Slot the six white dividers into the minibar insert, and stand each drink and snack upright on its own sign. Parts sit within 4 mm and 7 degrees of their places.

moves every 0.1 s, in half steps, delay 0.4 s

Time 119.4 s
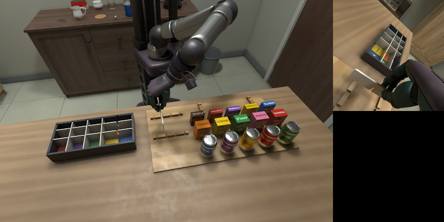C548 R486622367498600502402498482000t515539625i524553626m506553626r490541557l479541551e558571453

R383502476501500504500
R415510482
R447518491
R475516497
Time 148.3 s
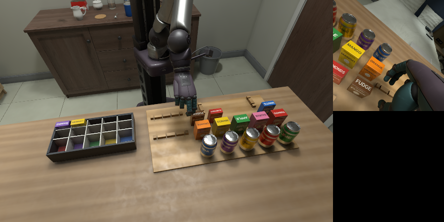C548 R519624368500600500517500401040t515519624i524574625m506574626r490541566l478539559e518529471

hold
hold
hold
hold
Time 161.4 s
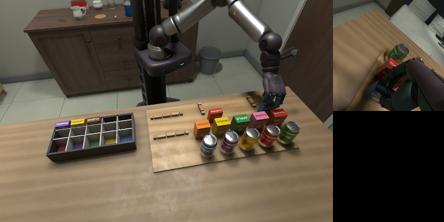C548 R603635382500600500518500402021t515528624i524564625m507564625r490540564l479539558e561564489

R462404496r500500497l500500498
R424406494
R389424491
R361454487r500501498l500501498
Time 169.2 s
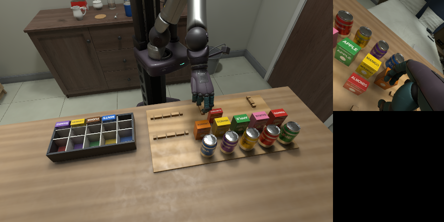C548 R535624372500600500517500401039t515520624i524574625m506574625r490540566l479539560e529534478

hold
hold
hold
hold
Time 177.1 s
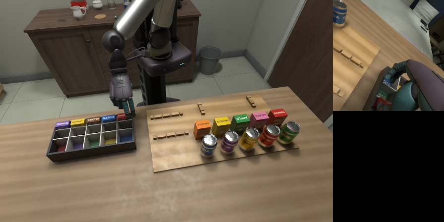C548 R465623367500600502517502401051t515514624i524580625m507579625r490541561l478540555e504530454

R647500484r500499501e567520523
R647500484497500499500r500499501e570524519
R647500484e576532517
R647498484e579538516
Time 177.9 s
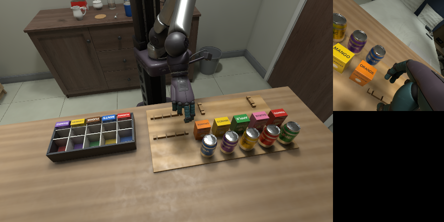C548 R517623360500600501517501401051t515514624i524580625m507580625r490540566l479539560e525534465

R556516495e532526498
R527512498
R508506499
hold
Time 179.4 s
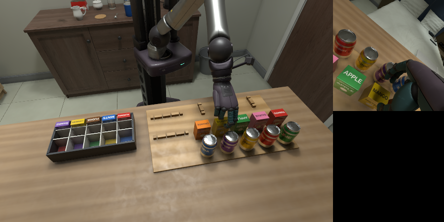C548 R549626356500600500518500402051t515514624i524580625m507580625r490540566l479539560e542545466

R497528503t500504500i500495500m500495500
R499516503t500504500i500495500m500495500
R499508503i500495500m500495500
Rt500498500i500495500m500495500
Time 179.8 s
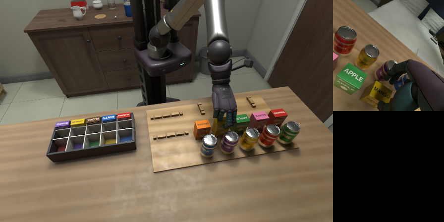C548 R549629356500600500517500401043t515518624i524576625m507575625r490540566l479539560e542545466

Rt500501500i500499500m500499500
Rt501506499i499499499m499498499r500500499l500500499
Rt501512498i499498499m499497498r500500497l501500497
Rt501513498i499496499m500496498
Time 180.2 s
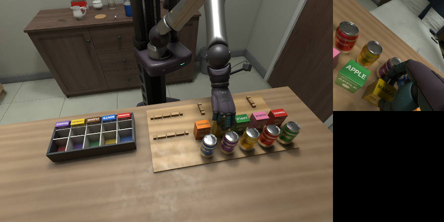C548 R549632357500600500517500401035t515520624i524570625m507570626r490540566l479539560e543546465

R497496499t500511498i500495499m500495498r500500497l501501497
R497478499i500494499r500500497l501501497
R496456500
R496420501r500500497l500500498
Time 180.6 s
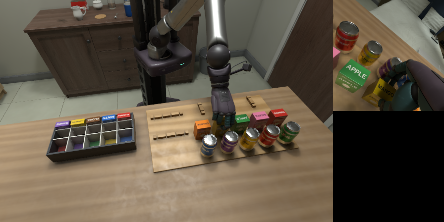C548 R549632357500600500517500401033t515522624i523570625m506569625r490540564l479539558e543546464

R492390501e488482529
R474370500m500494499r500501497l500500498e478476526
R450374498
R408412496
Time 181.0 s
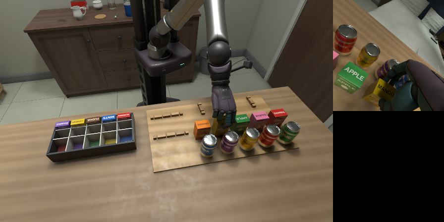C548 R548628357500600501517500401032t515522624i524569625m506570625r490540561l479540555e542545465

R370456494r499501498l500501499
R346486492e433464477
R342496492e433468473
R342498492t501511498r500502499l500501499e436474470
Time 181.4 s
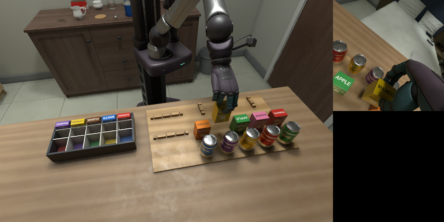C548 R543607356500600500517500401032t515522624i524569625m507569626r490541558l479540552e538541470

R340498493e437480465
R340500493e441486459
R340498493e445492453
R342498492e447498448
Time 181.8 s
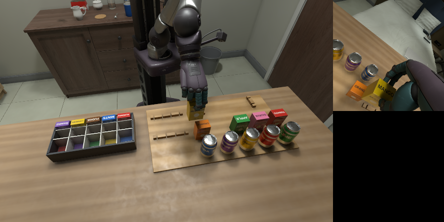C548 R518604355500600501517500401032t515522624i524569625m507569626r490542556l478541551e527534467

R342498492e448504441
R340498493498500501500e448510435
R340498493e448516428
R341498495e442522424
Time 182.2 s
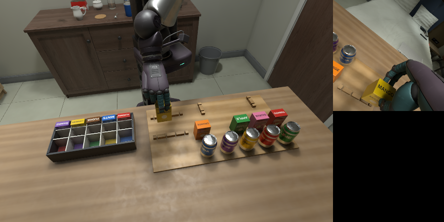C548 R489604354500600501517501401032t515522624i524569625m507569626r490543556l478542551e516531460

R341498495e435528423
R340498493
R340498493
R341498495
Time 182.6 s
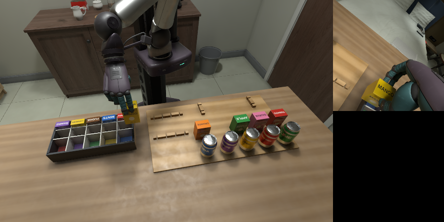C548 R462604352500600500517500401032t515522624i524569625m507569626r490543556l478542551e506532449

R341498495e398550433
R343504494e389558439
R347514494e384564447
R366536498e391564459
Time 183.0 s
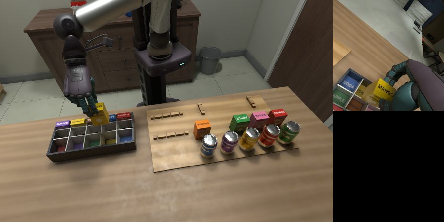C548 R434604351500600501517501401032t515522624i524569625m507569626r490543556l478542551e493538435

R392556498
R431562500
R466552501
R490532502
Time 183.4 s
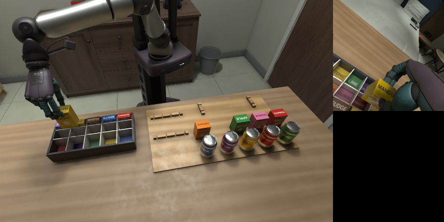C548 R406605350500600501517501401032t515522624i524569625m507569626r490543556l478542551e474548424

hold
hold
hold
hold
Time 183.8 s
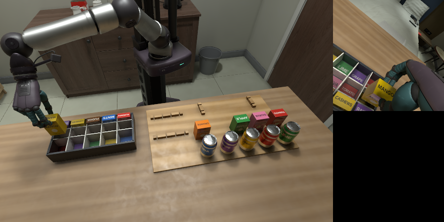C548 R394616349501600501517501401032t515522624i524569625m507569626r490543556l478542551e461556420

hold
R501496504
R504496505
hold
R504496505
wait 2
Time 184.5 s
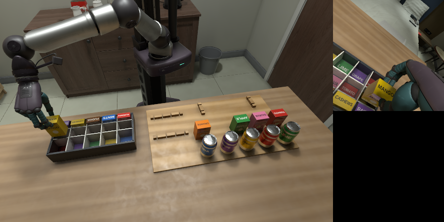C548 R394617349500600500517500401032t515522624i524569625m507569626r490543556l478542551e461557420

hold
R497504503
R496512506
R496522506
R500528504
R501542502
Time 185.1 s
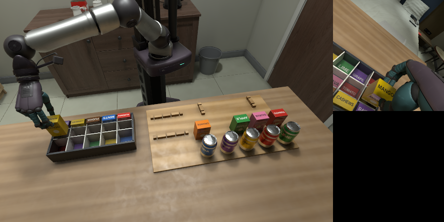C548 R395617350500600500517500401032t515522624i524569625m507569626r490543556l478542551e462556420

R501554502
R503554501e500520485
R501546502499500503500
R501530502
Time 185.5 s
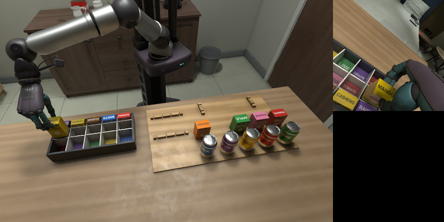C548 R394620350500600500517500401032t515522624i524569625m507569626r490543556l478542551e461557420

R501518502
R500508504500500500500
hold
hold
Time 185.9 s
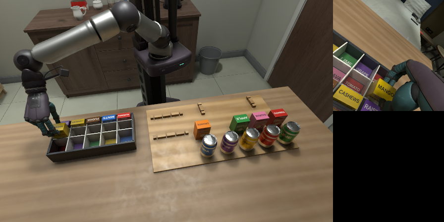C548 R394630350500600500517500401032t515522624i524569625m507569626r490543556l478542551e461560418

R501498502t500505499i500498500m500497499
R501494502t499500500i500499500m500499500
R501478502t500498500i500502500m500502500
R505458502t500496500i500504500m500505500
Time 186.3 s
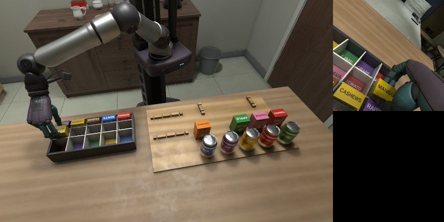C548 R394632350500600500517500401032t515522624i524569625m507569626r490543556l478542551e461560417

R526436505t501492500i500510500m500511500r500499502l500499501
R554432506t500494500m500509500r500496504l501498505
R594448510r500499505l500499504
R628472513r500499503l501498504e603440532
R649490516r500501504l501499504e613440539
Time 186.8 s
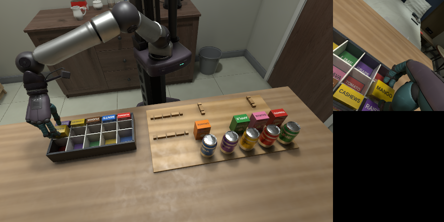C548 R394629350500600500517500401037t514519624i524571625m507572626r490543556l478542551e462559418

R655498516l501499504e610444549
R656498518r500501503e601446559
R656498518r500500502e593452566
R656498518e585458572
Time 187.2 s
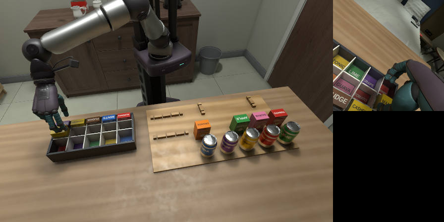C548 R408620351499600500517500401052t515514624i524580625m507580626r490541560l478540555e474550422

R655498516r500499501e576462573
R655498516r500499501e569468576
R655498516e560472575
R655500516e556478575
